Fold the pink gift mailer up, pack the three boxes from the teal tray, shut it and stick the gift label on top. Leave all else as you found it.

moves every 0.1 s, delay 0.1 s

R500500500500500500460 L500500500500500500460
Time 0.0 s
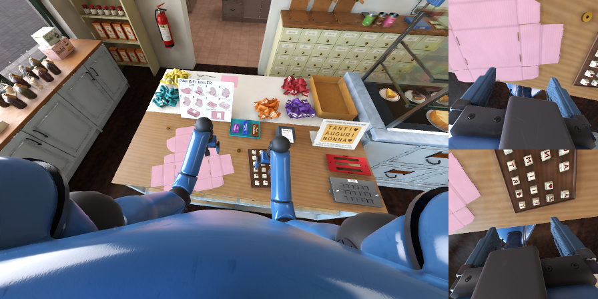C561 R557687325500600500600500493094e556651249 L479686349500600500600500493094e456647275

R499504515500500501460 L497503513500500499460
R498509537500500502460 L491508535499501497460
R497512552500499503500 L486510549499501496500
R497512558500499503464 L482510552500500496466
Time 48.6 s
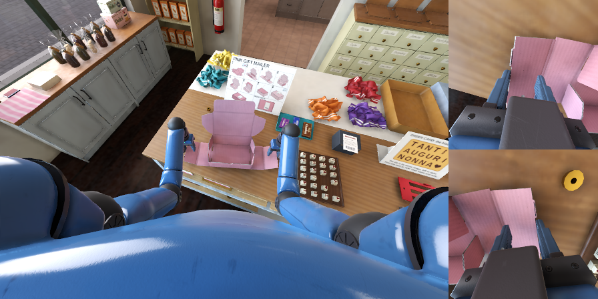C561 R572695350494600500600506493046e561646271 L450695358507600500600493493046e448646279

R485486501 L514486499
R485489501 L515489499
R487493501 L513492500
R497501500 L503500500
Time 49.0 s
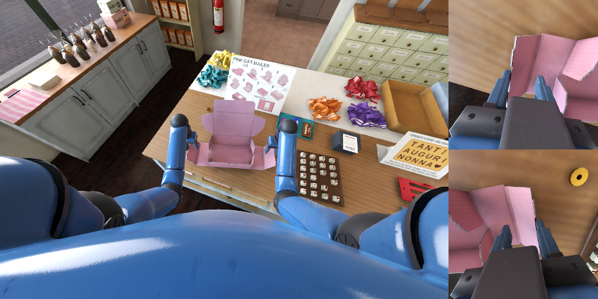C561 R567690350494600501600506493046e560646272 L455690357507600500600493493045e449646279

R506508499 L493508501
R511512499 L488512501
R513512499 L486512501
R517506499 L483506501
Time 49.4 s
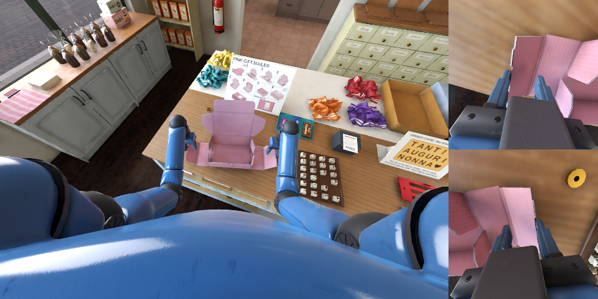C561 R572694349493600500600507493044e561646271 L451694357508600499599492493044e448646279

R521500499500500500480 L479500502500500500480
R523499502 L477499507
R524501506500500500469 L477501510500500501469
R523502505500500499500 L479503508500499502500
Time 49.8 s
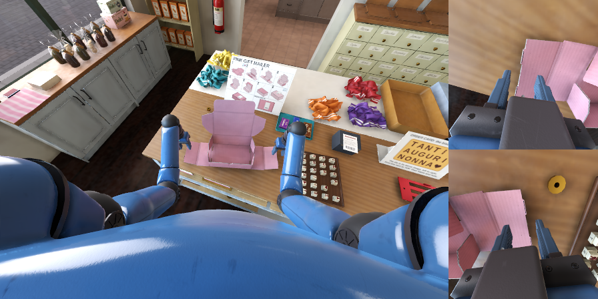C561 R582694351493600500599507493035e565645274 L441694360507600499599493493044e445645282

R519503501500500498500 L482503504
R510502499 L489501500500500501500
R503500499
hold
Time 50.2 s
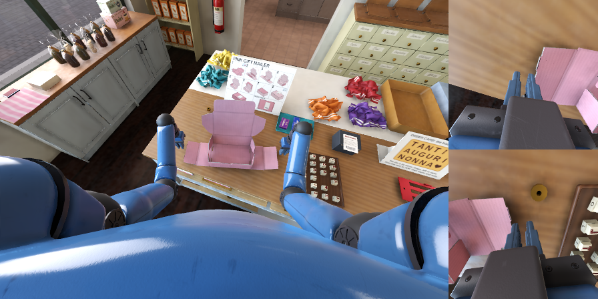C561 R587695351494600500600506493013e566644275 L436695361506600499600494493013e443644283

hold
hold
hold
L500500500
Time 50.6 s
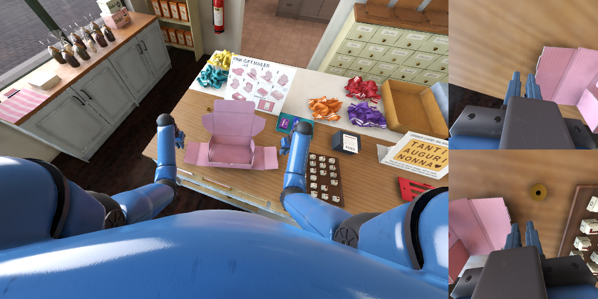C561 R587695351494600500600506493013e566644274 L436695361506600499600494493013e443644282

hold
R500498499 L500499499
hold
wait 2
R500509500 L501509499
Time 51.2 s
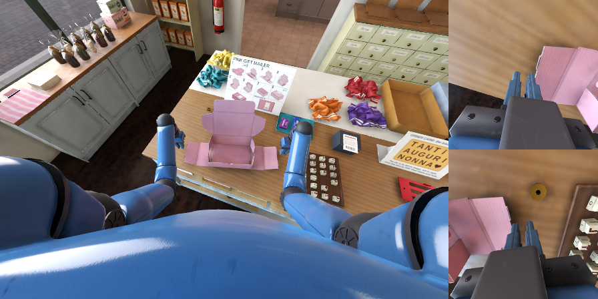C561 R587695351494600500600506493013e566644274 L436695361506600499600494493013e444644282

R500517500 L502517499
R500520500 L502521500
R499519500 L503519500
R496513500 L506513500
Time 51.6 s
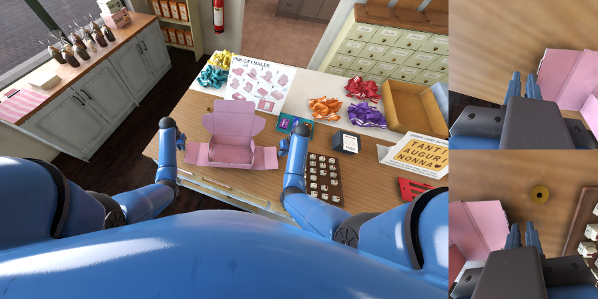C561 R587703351494600500600506493013e566644274 L437703361506600499600494493013e444645282

R493505500 L508505500
R492496500 L508496499
R492489501 L507490499
R489486500 L509487499
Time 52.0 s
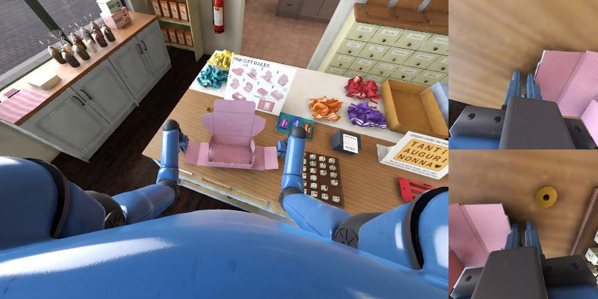C561 R584703351495600500600505493012e565645274 L440703360505600499600495493012e445645281

R487486500 L512485499
R485488500 L515486499
R482491501 L517489499
R480494501 L519492499
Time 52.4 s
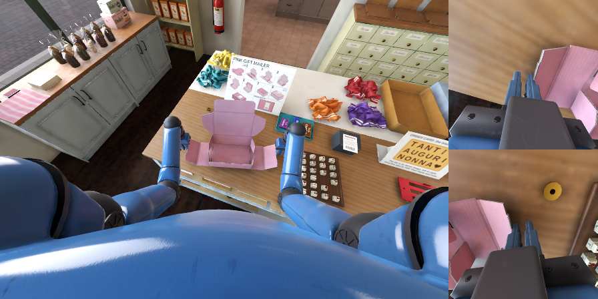C561 R579696352495600501600505492011e563645274 L445696361505600499600495493011e446645282

R478497501 L521495499
R478499501 L521498499
R479497502 L521498499
R481494501500499504500 L520495498500500496500
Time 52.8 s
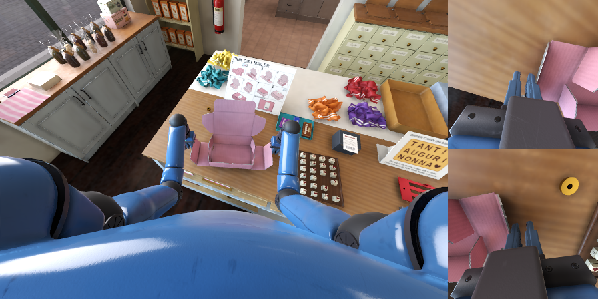C561 R570694352495600501600505493013e561645273 L454693360505600499600494493013e449645281

R484491501500500508515 L517492499499500492515
R488489501500500510500 L513489499499500490500
R490488501501500511535 L509487500500500489535
R491488501501500511500 L509488500499500488500
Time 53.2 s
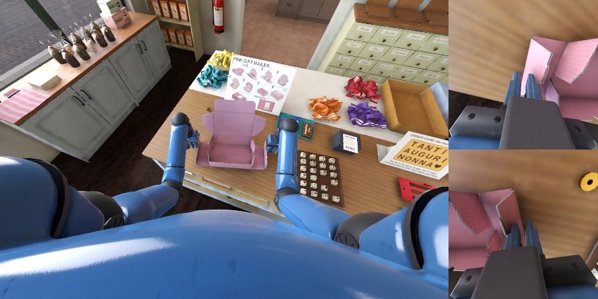C561 R565690352483599501598517493013e561645274 L459690359517599498598483493013e448645281

R490490500501500511540 L510490499499500488540
R489494500501500510540 L511494499499500490540
R486497501500500508534 L513497499499500492535
R481499501500500507500 L519498498500499493500
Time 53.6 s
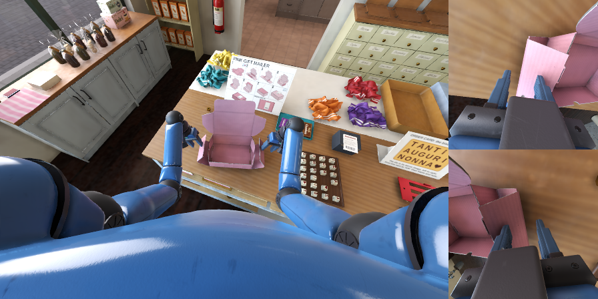C561 R560686353468595502595532493060e563645274 L464686359533595497594467493059e447645282

R476500501500500507500 L524499498500499493500
R474502501501500508500 L526501498499500493500
R475504502501499509492 L525504498499500492492
R476505502500500509500 L524505498500500491500
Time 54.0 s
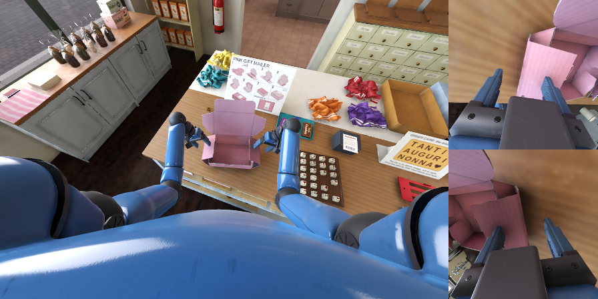C561 R550686353457590503590543494072e561645274 L474686358543590497590457494072e449645281

R478505501500500508476 L522505498500500491476
R482503501501500506500 L518503499499500494500
R486504501500500503491 L513504499499500497500
R489504501 L508504499
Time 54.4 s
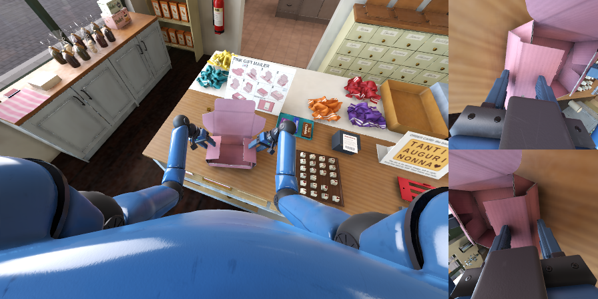C561 R541687355447585504585553494045e560645274 L483687358553585496585447495049e449645281

R491503500499500498500
R495502500501500497500
R498502500502499499500
R500501500502499500500
